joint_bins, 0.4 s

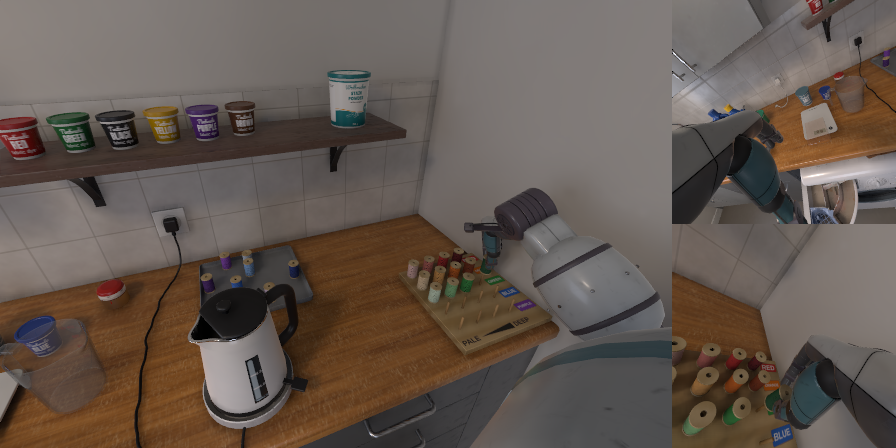R joints -15 46 48 114 25 -86 33, 374 -798 115, -4 -15 -99, 59 -80 10, 11, tips 21 37 153, 23 81 155, 9 55 79. L joints 9 66 34 134 72 -98 29, 448 455 326, 0 0 -100, -100 0 0, 119, tips 21 14 152, 30 -130 154, 6 -130 154. Torso joints 553. Base. Head -39 32. Camera 119 -57 631, 66 -54 -52, -64 -77 0

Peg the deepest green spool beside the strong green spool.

128 128 127 129 127 128 129 0 128 128 128 128 128 128 128 128 128 128 128 128 128 128 128 128 255 128 128 128 128 128 128 128 128 128 128 128 128 128 128 128
